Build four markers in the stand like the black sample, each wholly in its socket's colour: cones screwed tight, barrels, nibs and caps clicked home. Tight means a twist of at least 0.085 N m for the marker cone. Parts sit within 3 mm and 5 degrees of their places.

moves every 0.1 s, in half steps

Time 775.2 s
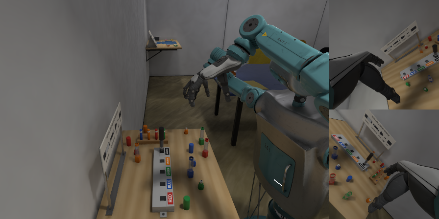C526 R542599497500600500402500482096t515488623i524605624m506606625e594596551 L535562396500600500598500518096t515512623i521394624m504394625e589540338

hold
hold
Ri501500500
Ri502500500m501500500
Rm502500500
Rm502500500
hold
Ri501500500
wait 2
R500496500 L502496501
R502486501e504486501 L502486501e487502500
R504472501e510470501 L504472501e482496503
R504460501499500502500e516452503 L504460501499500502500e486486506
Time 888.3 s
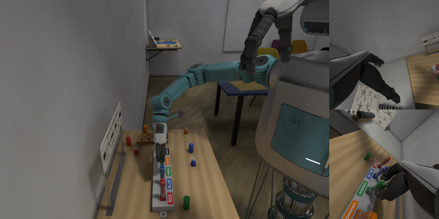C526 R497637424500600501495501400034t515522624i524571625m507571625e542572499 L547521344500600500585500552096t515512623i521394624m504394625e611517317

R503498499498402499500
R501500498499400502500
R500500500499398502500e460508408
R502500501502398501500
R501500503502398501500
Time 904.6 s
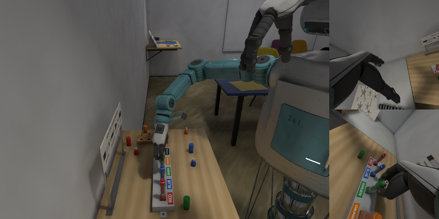C526 R496637424501600501462501407016t513529624i524561626m506558625e542567502 L547521344500600500585500552096t515512623i521394624m504394625e611517317

R502500501498570499500t505520494
R500500500500570500500
R500500500500570500500m499491496e499504497
R498500499500568500500
R497500501499544502500t509520494
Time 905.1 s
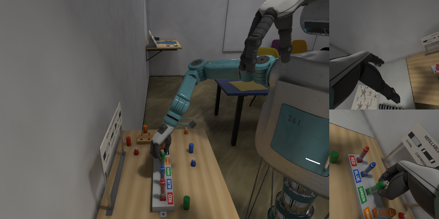C526 R497638424501600500417501445015t509529624i524559626m506559625e543567503 L547522344500600500585500552096t515512623i521394624m504394625e611517317

R497500501499518502500
Rt511520494
hold
Rt512520494
hold
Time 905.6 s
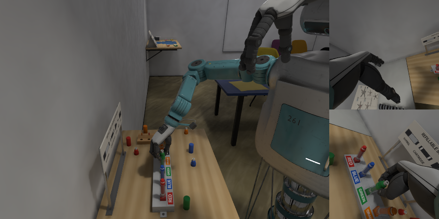C526 R496638425500600500415500447015t510529624i524559626m506558625e543568503 L547521344500600500585500552096t515512623i521394624m504394625e611517317

R500500500500508500500
R500500500500522500500
R500498500500524500500t512520493i497489495
R500498500500514500500
Rt514520494
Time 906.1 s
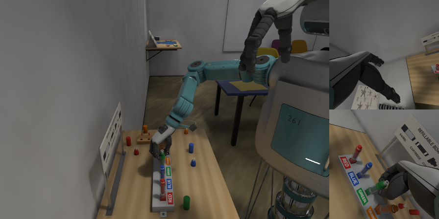C526 R496637425500600500409500458015t510529624i524560625m506558625e542569502 L547522344500600500585500552096t515512623i521394624m504394625e611517317

hold
Rt515520494
hold
Rt512516496i498491497m499493497
R500500500t504505499i499497499m500498499
R500502500t500499500i500501500m500501500
Rt500499500m500502500
R500496500t501498500i500502500m500502500
R500476500t501498500i500502500m500502500
R500454500t502495500i500507500m500507500
